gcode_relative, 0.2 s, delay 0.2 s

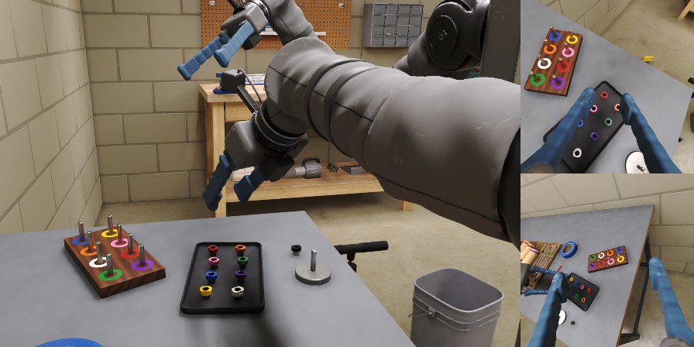R 415 -529 1154, 73 40 -55, 33 -92 -24, 124. L 441 -267 979, 20 -66 -72, -96 -29 0, 40. Camera 610 348 1208, -32 -90 -30, -94 34 0

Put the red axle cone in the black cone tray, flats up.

M2
